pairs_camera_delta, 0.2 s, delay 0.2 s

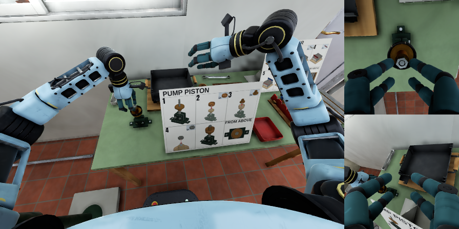R 87 -197 437, -63 -6 77, 77 -10 62, 30, tips 19 -23 131, 19 23 131, -19 23 131, -19 -23 131. L -196 -40 562, 0 60 80, 7 80 -60, 24, tips 19 20 131, 19 -20 131, -19 -20 131, -19 20 131. Base. Camera 1373, 0 -60 -80

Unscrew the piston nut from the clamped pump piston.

R: position x=+0 y=+0 z=+0 rotation rx=+0.1 ry=+0.0 rz=+0.0 grip=+1 thumb thumb_x=+0 thumb_y=+0 thumb_z=+0 index index_x=+0 index_y=+0 index_z=+0 middle middle_x=+0 middle_y=+0 middle_z=+0 ring ring_x=+0 ring_y=+0 ring_z=+0 | L: position x=+9 y=-14 z=+10 rotation rx=-0.2 ry=+36.1 rz=+48.0 thumb thumb_x=+0 thumb_y=+0 thumb_z=+0 index index_x=+0 index_y=+0 index_z=+0 middle middle_x=+0 middle_y=+0 middle_z=+0 ring ring_x=+0 ring_y=+0 ring_z=+0 | base forward=+0 left=+0 turn_left=+0.0
